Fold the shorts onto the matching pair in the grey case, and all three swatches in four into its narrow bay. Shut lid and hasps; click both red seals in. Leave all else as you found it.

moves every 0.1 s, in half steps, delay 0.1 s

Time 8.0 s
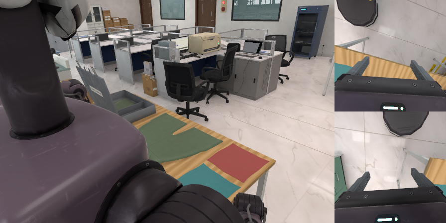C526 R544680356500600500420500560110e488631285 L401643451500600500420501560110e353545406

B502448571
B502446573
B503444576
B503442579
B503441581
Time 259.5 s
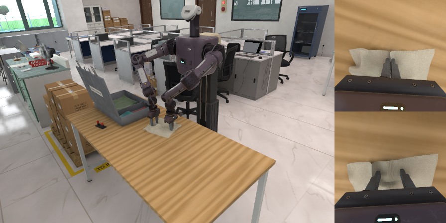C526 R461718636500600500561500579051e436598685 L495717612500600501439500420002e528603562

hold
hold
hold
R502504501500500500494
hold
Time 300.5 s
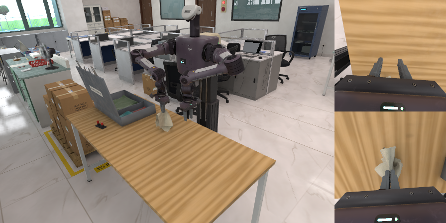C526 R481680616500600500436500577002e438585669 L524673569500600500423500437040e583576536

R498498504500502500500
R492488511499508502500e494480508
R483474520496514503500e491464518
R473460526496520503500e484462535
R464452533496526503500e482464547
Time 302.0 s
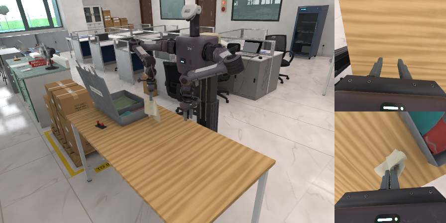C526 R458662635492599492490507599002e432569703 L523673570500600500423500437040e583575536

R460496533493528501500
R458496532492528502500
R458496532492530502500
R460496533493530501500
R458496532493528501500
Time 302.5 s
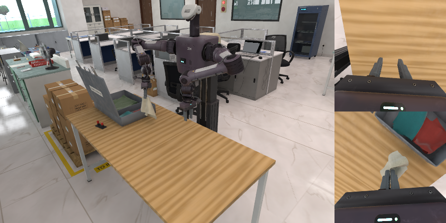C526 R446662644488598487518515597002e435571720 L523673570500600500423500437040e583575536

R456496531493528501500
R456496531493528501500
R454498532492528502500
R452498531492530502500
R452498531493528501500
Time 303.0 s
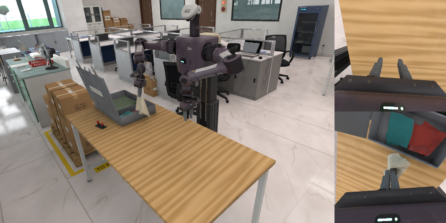C526 R433661653483597484543522588002e441573735 L523673570500600500423500437040e583575536

R450498530492526502500
R447500528489524503500
R445502527488520505500
R440504527487520507500
R437506525486520506500
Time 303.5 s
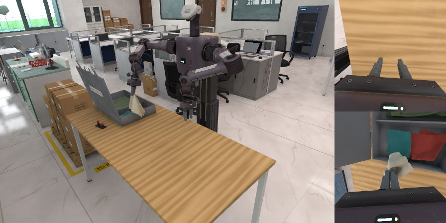C526 R418661661477595480561530573002e448575745 L523673570500600500423500437040e583575536

R436506523486518506500
R445506518488516505500
R461504513494512503500
R482500509496506503500
R496498503
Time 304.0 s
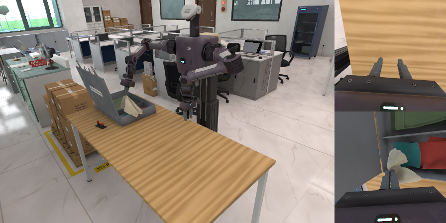C526 R403664667469592474570540559002e452577750 L523673570500600500423500437040e583575536

hold
hold
hold
hold
R504498497
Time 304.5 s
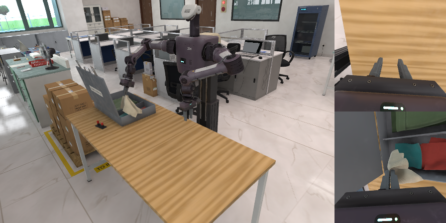C526 R402664667468591474571541558002e452577751 L523673570500600500423500437040e583575536

R505496496
hold
hold
hold
hold
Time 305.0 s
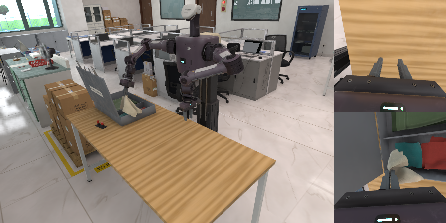C526 R402663666468591474570541558002e452577750 L523673570500600500423500437040e583575536

hold
hold
hold
hold
hold
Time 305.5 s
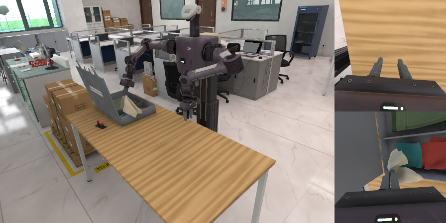C526 R402663666468591474570541558002e452577750 L523673570500600500423500437040e583575536

hold
hold
hold
hold
hold
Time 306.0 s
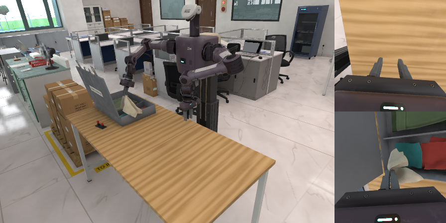C526 R402663666468591474570541558002e452577750 L523673570500600500423500437040e583575536

hold
hold
hold
hold
hold
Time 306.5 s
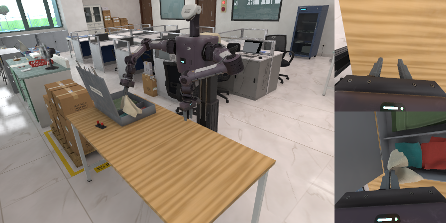C526 R402663666468591474570541558002e452577750 L523673570500600500423500437040e583575536

hold
hold
hold
hold
R515492490501498498500 L506498497
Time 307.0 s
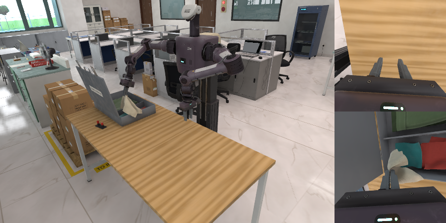C526 R402663666468591474570541558002e452577750 L523673570500600500423500437040e583575536

R530486477504496497500 L511496492
R543480466506494497500 L516494486
R552478457510492494500 L520494483
R555478457510492494500 L518494483
R556480459510492494500e467484451 L516494483e511502501
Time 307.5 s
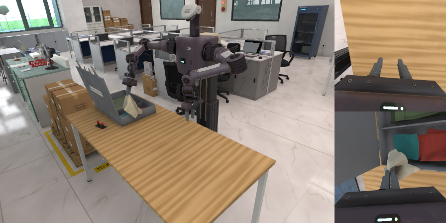C526 R412659658473594478569535564002e448576745 L527672567500600500423500437040e587575537

R555482461508490493500 L515494485e520504504
R555484464508490493500 L514494487e520504504
R555490468509490496500 L514496487e518500505
R555494468509488496500e474484443 L509496487e512498504
R554496470509482496500 L507498486e508498502
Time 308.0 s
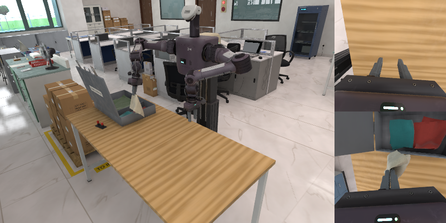C526 R426656648480597483564526573002e440573732 L530671562500600500423500437040e594575538

R553498472508476498500 L507500488
R555500473506472497500 L506500489
R558502476506472497500 L506498489
R559502479508472498500 L504498488
R557502478507470499500 L503498490
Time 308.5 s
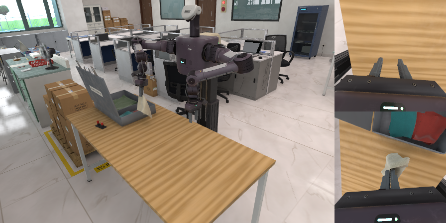C526 R441656640486598487545518587002e435570720 L531671558500600500423500437040e596575539

R557500478505470498500e493476444 L503500490
R558502481506472497500e496472439 L503500490
R557502483508472498500e496482439 L503498490
R556502484508472498500e498490440 L502498492
R553502485505472498500e502484445 L499498493
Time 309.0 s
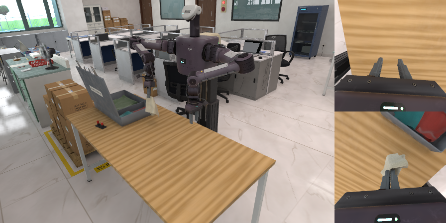C526 R457657634491599491520511597002e433565704 L531671555500600500423500437040e598575539

R553502485505472498500e506476442 L499498493
R554504488506472497500e509480441 L499498493
R552504487506472497500e507494445 L500498491
R551504489505472498500e508500447 L499498493
R549504490503470499500 L500500496
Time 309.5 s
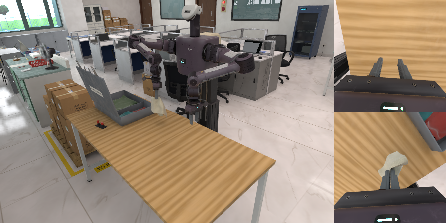C526 R471658629495600495493504600002e434561689 L531670552500600500423500437040e598575539

R549504490503470499500 L498500495
R549504490504472497500 L498498495
R548506491502472496500 L498498495
R547508493502470496500 L497498494
R545508492501470498500 L496498495
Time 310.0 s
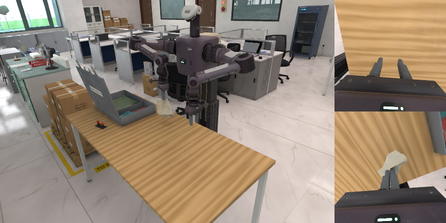C526 R484660626498600497466502594002e437561675 L530671550500600500423500437040e598575539

R545508492503472499500 L496498495
R546508495503472499500 L497498494
R543508496501472498500 L497498494
R535506498501476498500 L496498498
R525504500501482498500 L496498500
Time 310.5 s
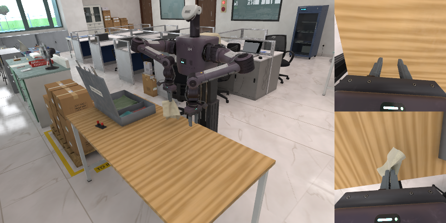C526 R496662623500600499442501581002e442563664 L529671548500600500423500437040e597575539

R512502502501490498500
hold
R501500503
hold
hold
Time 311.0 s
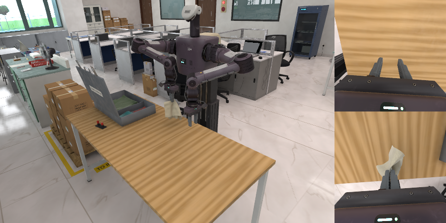C526 R499663623501600500437501578002e443564661 L529671547500600500423500437040e596575539

hold
hold
hold
hold
hold
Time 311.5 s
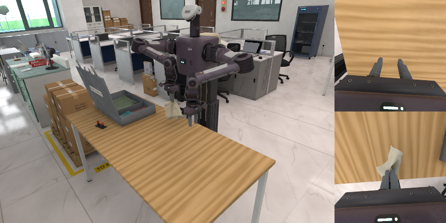C526 R499663623500600500437500578002e443564661 L529671547500600500423500437040e597575539

hold
hold
hold
hold
hold
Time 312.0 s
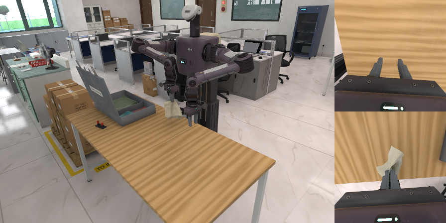C526 R499663623500600500437500578002e443564661 L529671547500600500423500437040e597575539

hold
hold
hold
hold
hold
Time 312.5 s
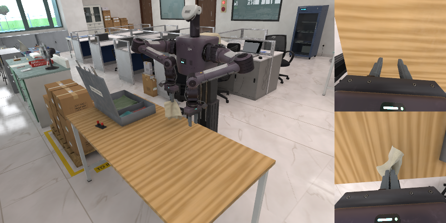C526 R499663623500600500437500578002e443564661 L529671547500600500423500437040e597575539

hold
hold
hold
hold
hold
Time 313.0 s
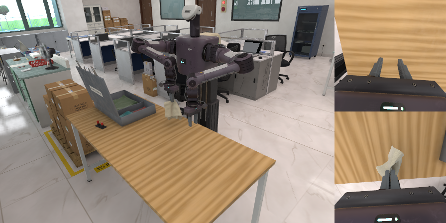C526 R499663623500600500437500578002e443564661 L529671547500600500423500437040e597575539

hold
hold
hold
hold
hold
R496508500
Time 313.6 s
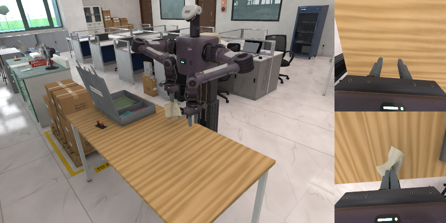C526 R499663623500600500437500578002e443564661 L529671547500600500423500437040e597575539

R488520496
R483530493e502510496
R479536489499500502500
R478536486
R478536486500500500500
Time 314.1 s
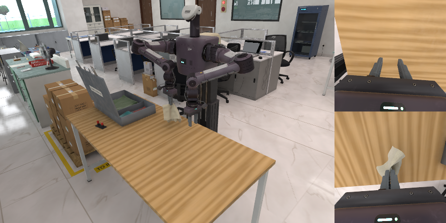C526 R495669621500600500437500578002e443566660 L529671547500600500423500437040e597575539

R476536485
R475534482
R475532482
R474532481
R475532480
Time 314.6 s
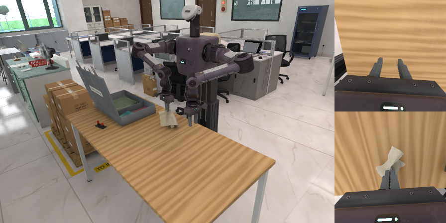C526 R488679615500600500437500578002e443572659 L529671547500600500423500437040e597575539

R474532481
R474532481
R472530481
R473530479
R473530479
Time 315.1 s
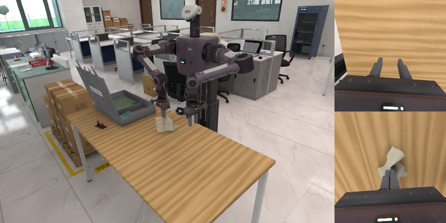C526 R481688609500600500437500578002e444577658 L529671547500600500423500437040e597575539

R472528481
R472528481
R471528478
R471526478
R471526478
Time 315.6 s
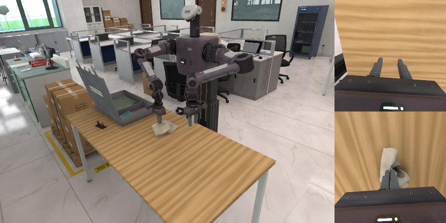C526 R473697603500600500437500578002e446582655 L529671547500600500423500437040e597575539

R468526479e516512483
R467524476
R463520471 L501498503
R463520471
R464522474
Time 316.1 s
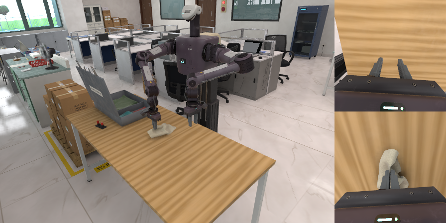C526 R464704595500600500437500578002e450586651 L529671547500600500423500437040e597575539

R475526482
R488530493
R496530498e514538499
R499526502e512536499
R500514504
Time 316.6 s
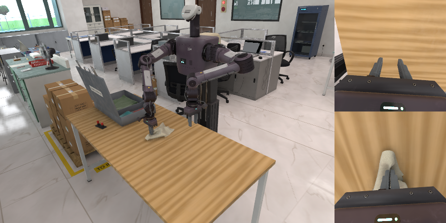C526 R458712590500600500437500578002e454594648 L529671547500600500423500437040e597575539

hold
hold
hold
hold
R500498504
R499498506
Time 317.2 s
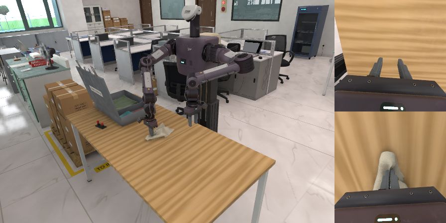C526 R458714590500600500437500578002e455596648 L529671547500600500423500437040e597575539

hold
hold
hold
R500498504500500500518
hold
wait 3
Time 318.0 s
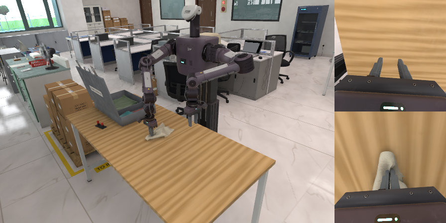C526 R458714591500600500437500578009e454596649 L529671547500600500423500437040e597575539

hold
R501500503500500500520
hold
hold
hold
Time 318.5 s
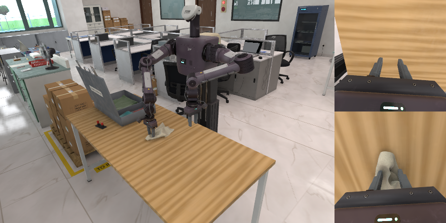C526 R458714591500600500437500578040e454596648 L529671547500600500423500437040e597575539

R501496503500500500495 L495498509500500500495
R503490504 L486498522
R502472508 L476498533
R503444520 L470498539
R502430526500504500500 L469498542
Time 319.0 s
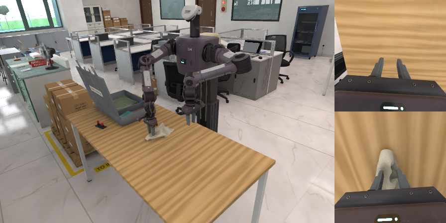C526 R458710592500600500437500578035e453594649 L525671552500600500423500437035e593575538

R503438529500516500500 L469498540499500502500
R504450527500528500500 L471498537e456494497
R503456529500532500500 L472500535
R500458530500532500500 L472500535
R499460531500532500500 L472502535
